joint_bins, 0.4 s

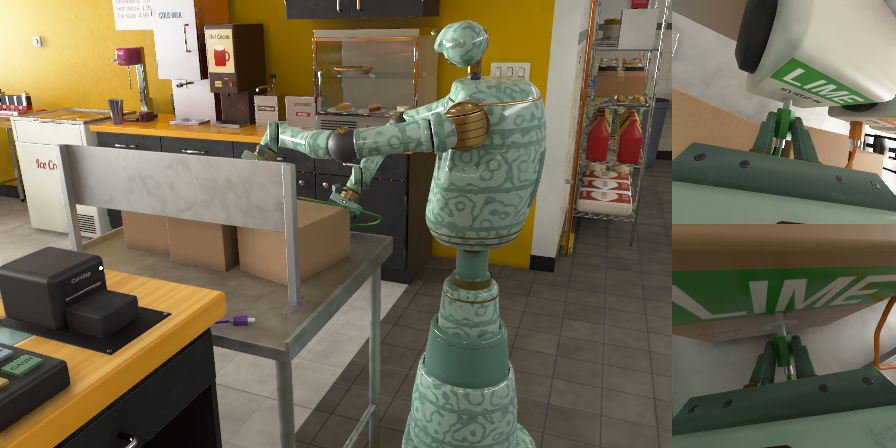R joints 74 31 -113 94 47 -38 -150, 487 -76 63, 43 39 -82, 89 -33 31, 23. L joints 82 11 -78 48 72 -107 -22, 671 221 264, 39 47 -79, 92 -15 37, 23. Torso joints 492. Base. Camera -61 1788 750, 26 -91 -33, -96 -27 -2

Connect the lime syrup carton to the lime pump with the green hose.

129 118 128 118 133 131 126 2 128 132 128 125 125 133 121 0 128 128 128 128
